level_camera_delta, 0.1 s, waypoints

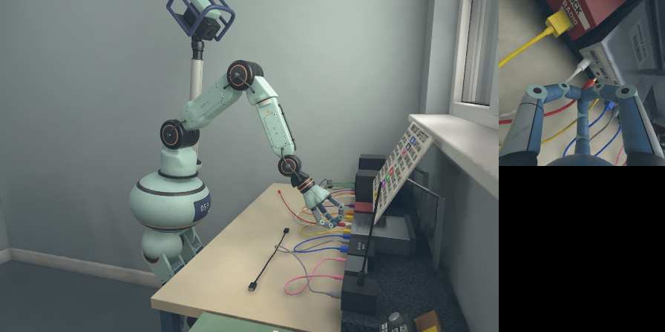R 282 437 1065, 60 76 -26, 0 -33 -94, 1, tips 0 -9 133, 6 3 130, -8 6 133. Base. Camera 487, -1 21 98, 100 3 0

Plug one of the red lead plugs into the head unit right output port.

R503501499501499500499t500505496i497498498m507494494 B500500500
